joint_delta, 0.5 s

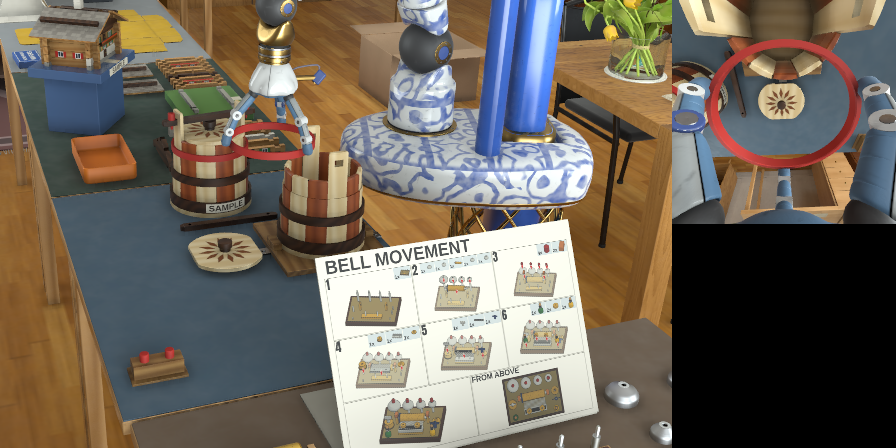R joints -36 14 1 117 1 47 -42, 373 241 241, 2 4 -100, 20 98 4, 142, tips 0 -87 143, 77 44 142, -76 44 143. Torso joints 579. Base. Camera 341 1925 899, -5 -89 -44, -100 4 4

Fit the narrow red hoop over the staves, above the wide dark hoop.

R467350533661503498553500t500508503i487494505m512492505 B500500500
